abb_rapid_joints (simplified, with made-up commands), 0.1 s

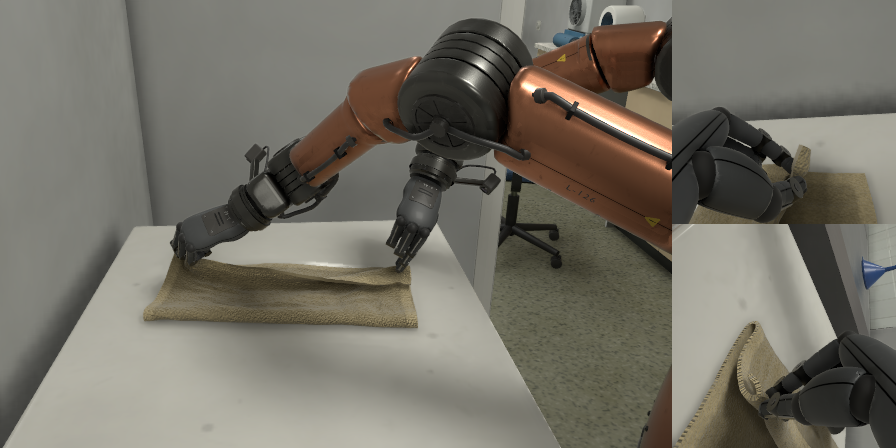R joints -49 73 -32 61 -118 -66 44, 465 258 908, 24 24 -94, -70 71 0, 0, tips 11 35 106, 13 47 106, 5 38 53, -9 36 47. L joints 28 49 12 73 76 -44 -27, 646 497 904, 60 9 -80, 7 -100 -6, 0, tips 11 -35 102, 14 -49 104, 6 -38 53, -9 -36 47. Torso joints 65. Camera -137 727 1289, 79 -47 -39, -52 -86 0
T_ROB_R: MoveAbsJ [-48.8,72.5,-32.4,61.3,-117.9,-66.4,43.7], v10, fine, tool0;
T_ROB_R: g_MoveTo 0.0;
T_ROB_R: Set_thumb [11.3,35.3,105.6];
T_ROB_R: Set_index [13.3,46.8,106.4];
T_ROB_R: Set_middle [5.4,38.0,53.1];
T_ROB_R: Set_ring [-8.7,35.9,47.3];
T_ROB_L: MoveAbsJ [28.1,49.3,12.2,73.4,75.6,-44.5,-27.0], v10, fine, tool0;
T_ROB_L: g_MoveTo 0.0;
T_ROB_L: Set_thumb [11.0,-34.6,102.1];
T_ROB_L: Set_index [14.4,-48.8,103.8];
T_ROB_L: Set_middle [5.6,-37.7,53.1];
T_ROB_L: Set_ring [-8.6,-36.4,46.6];
Set_torso [65.0];

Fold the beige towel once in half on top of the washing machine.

T_ROB_R: MoveAbsJ [-48.2,73.3,-32.2,61.2,-117.7,-66.0,42.8], v80, fine, tool0;
T_ROB_R: g_MoveTo 0.3;
T_ROB_R: Set_thumb [14.2,55.8,97.7];
T_ROB_R: Set_index [17.3,27.1,98.5];
T_ROB_R: Set_middle [5.4,38.0,52.9];
T_ROB_R: Set_ring [-8.7,35.6,47.5];
T_ROB_L: MoveAbsJ [27.2,51.7,12.1,71.0,76.1,-47.0,-23.4], v100, fine, tool0;
T_ROB_L: Set_thumb [14.4,-41.1,99.9];
T_ROB_L: Set_index [15.4,-40.4,100.6];
T_ROB_L: Set_ring [-8.6,-36.4,46.5];
